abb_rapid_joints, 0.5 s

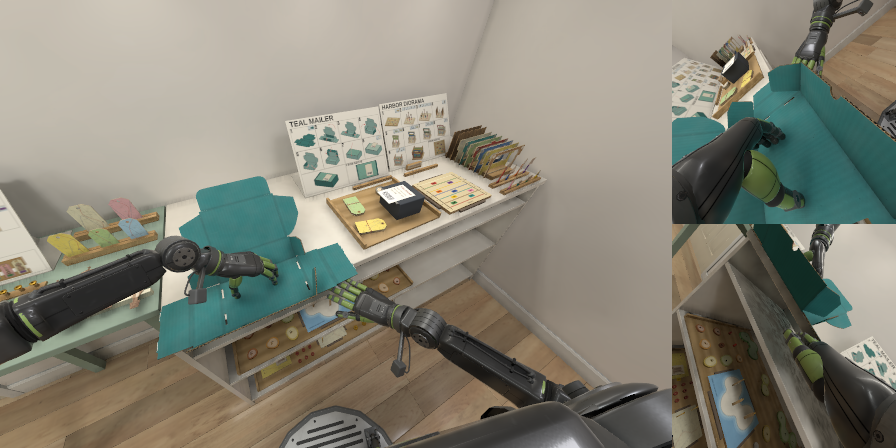R joints -9 43 -29 114 34 -21 -23, 389 -149 757, 46 12 -88, 53 76 38, 29, tips 56 104 75, 26 143 97, 4 153 102, -18 145 98, -39 121 87. L joints 70 47 -88 97 95 -45 -34, 467 123 856, 1 -1 -100, -26 97 -1, 84, tips 13 3 124, 21 -96 126, 4 -97 125, -12 -98 121, -27 -98 106. Torso joints 429. Base. Camera 100 -19 1403, 71 -16 -69, -22 -98 0
T_ROB_R: MoveAbsJ [-9.2,42.6,-28.8,114.2,34.1,-21.4,-22.8], vmax, fine, tool0;
T_ROB_R: g_MoveTo 29.3;
T_ROB_R: Set_thumb [55.7,103.8,74.6];
T_ROB_R: Set_index [26.5,143.0,97.2];
T_ROB_R: Set_middle [4.4,153.2,102.1];
T_ROB_R: Set_ring [-17.7,145.2,97.5];
T_ROB_R: Set_little [-39.2,121.4,87.4];
T_ROB_L: MoveAbsJ [70.2,47.5,-88.1,97.0,95.0,-45.5,-34.2], vmax, fine, tool0;
T_ROB_L: g_MoveTo 84.4;
T_ROB_L: Set_thumb [13.4,3.0,124.0];
T_ROB_L: Set_index [20.9,-96.2,125.6];
T_ROB_L: Set_middle [4.2,-96.5,124.8];
T_ROB_L: Set_ring [-12.4,-97.7,121.4];
T_ROB_L: Set_little [-27.5,-98.3,105.5];
Set_torso [429.1];
Set_base [0.0,0.0,0.0];

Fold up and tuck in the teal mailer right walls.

T_ROB_R: MoveAbsJ [-8.0,39.7,-28.4,113.3,31.7,-23.6,-22.8], vmax, fine, tool0;
T_ROB_R: g_MoveTo 29.6;
T_ROB_R: Set_middle [4.4,152.8,101.8];
T_ROB_R: Set_little [-39.5,123.0,84.9];
T_ROB_L: MoveAbsJ [69.4,47.4,-88.5,96.3,95.2,-45.4,-35.0], vmax, fine, tool0;
T_ROB_L: g_MoveTo 83.7;
T_ROB_L: Set_thumb [14.7,2.1,124.3];
T_ROB_L: Set_middle [3.6,-96.3,125.7];
T_ROB_L: Set_ring [-12.4,-97.5,121.4];
T_ROB_L: Set_little [-27.3,-98.3,105.5];
Set_base [0.0,0.1,0.0];
